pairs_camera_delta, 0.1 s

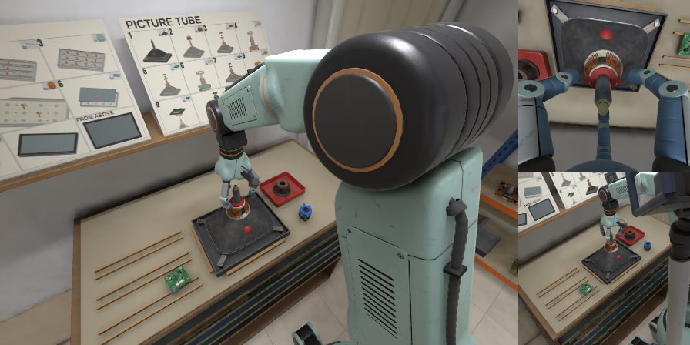R -67 63 623, -1 74 67, -99 9 -11, 72, tips 0 -45 146, 38 22 147, -38 22 147. Base. Camera 662, 0 -74 -67

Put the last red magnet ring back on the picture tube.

position x=+1 y=-30 z=-27 grip=+4 thumb thumb_x=+0 thumb_y=-2 thumb_z=+0 index index_x=+2 index_y=+1 index_z=+0 middle middle_x=-2 middle_y=+1 middle_z=+0 | base forward=+0 left=+0 turn_left=+0.0
